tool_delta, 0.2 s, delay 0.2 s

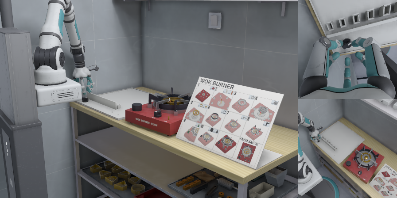R -392 547 2098, 8 99 7, -46 10 -88, 47, tips 0 -32 147, 30 -10 146, 19 26 147, -18 25 146, -30 -10 146. Base. Camera 626, 0 28 96, 100 1 0

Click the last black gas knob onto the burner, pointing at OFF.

R498503539500500500499t500500500i501500500m500500500r501499500l499500500 B500500500
